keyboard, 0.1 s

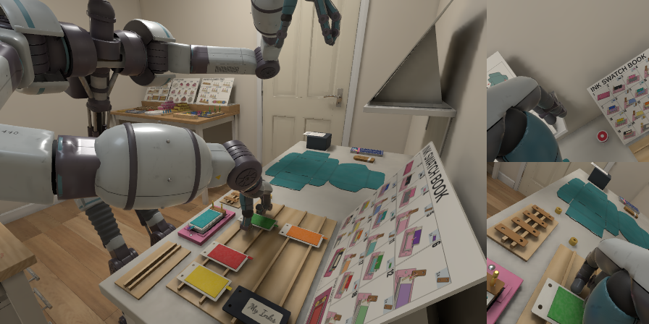R 28 401 568, 0 100 1, 53 -1 85, 34, tips 23 21 139, 23 96 140, 9 55 93. L 167 -84 717, 0 100 0, -84 0 54, 119, tips 22 14 152, 30 -130 154, 6 -130 154. Base. Camera 412, -1 36 93, 100 2 0

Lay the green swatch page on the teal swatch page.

R> x3 thumb 1 3 -3 index 1 -3 -2
